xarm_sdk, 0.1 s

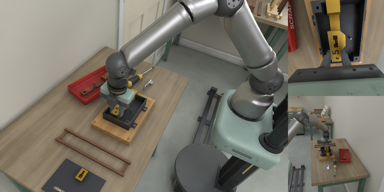R 507 328 63, 0 0 -100, -100 0 0, 28. Camera 268 756 665, 22 -66 -72, -90 -43 12
arm.set_servo_cartesian([506.9, 328.2, 63.1, -180.0, -0.2, -90.2])
arm.set_gripper_position(215)

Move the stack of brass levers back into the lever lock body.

arm.set_servo_cartesian([506.4, 327.3, 55.1, -180.0, -0.3, -90.2])
arm.set_gripper_position(0)
